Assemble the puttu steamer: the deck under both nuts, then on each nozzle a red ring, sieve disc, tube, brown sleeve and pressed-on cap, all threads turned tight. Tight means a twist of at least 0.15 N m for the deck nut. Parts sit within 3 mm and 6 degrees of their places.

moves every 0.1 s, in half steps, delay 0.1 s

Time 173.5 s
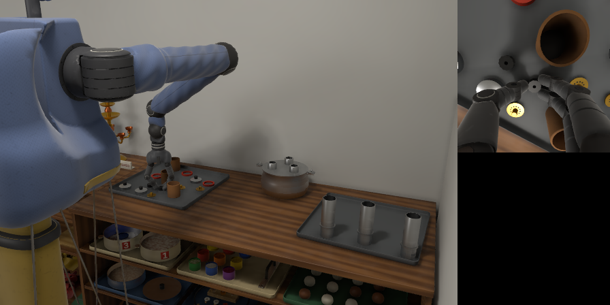C519 R422700717500600500599500510018t500478676i515518678m485518678e494550667

Rt500509497i500492497m500496498
Rt500515495i500488496m500492497
Rt500510497i500492498m500494498
Ri500493498m500494498
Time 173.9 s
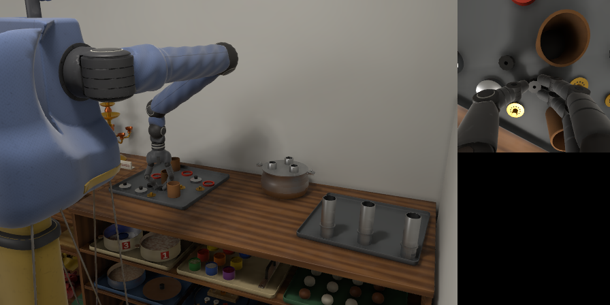C519 R422700717500600500599500510014t500480676i515515677m485517678e493550667

Rm500493498
Rm500493497
Rt500510496
Ri500492497m500492497
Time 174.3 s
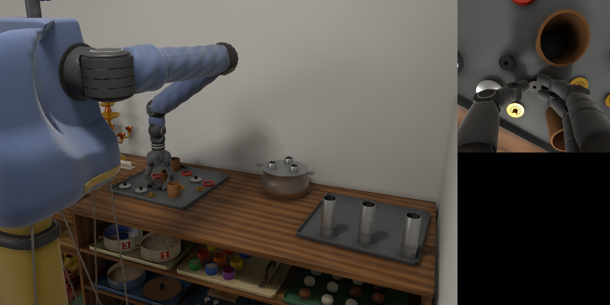C519 R422700717500600500599500510014t500480676i515516678m485517677e493550667

R497492500
R497484500
R500468500t500511496
R506452498i500491497
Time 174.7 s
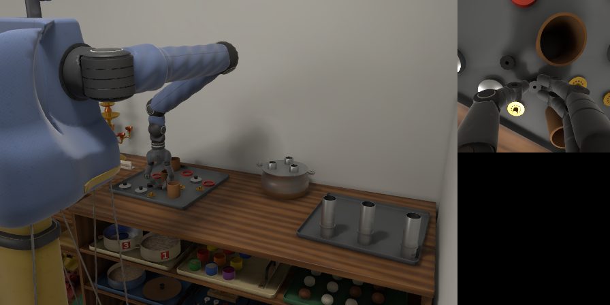C519 R422697717500600500599500510014t500480676i515516678m485517677e494548666

R522432496500502500500m500491497
R541420492
R572416490500504500500t500512495i500490496
R597424486499506498500m500490496
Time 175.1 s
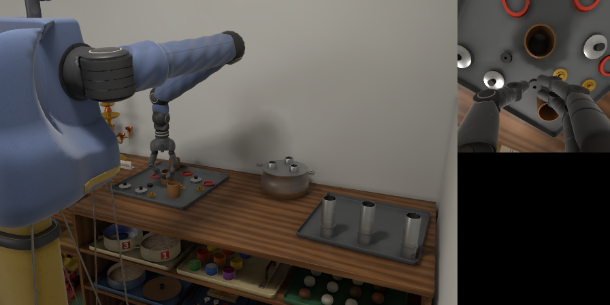C519 R432682716500600501600500508014t500480676i515515678m485517677e503537660

R615438485497508500500e572452435
R620452484498508501500e568462433
R625462485500510500500e568468428
R627468484499510498500
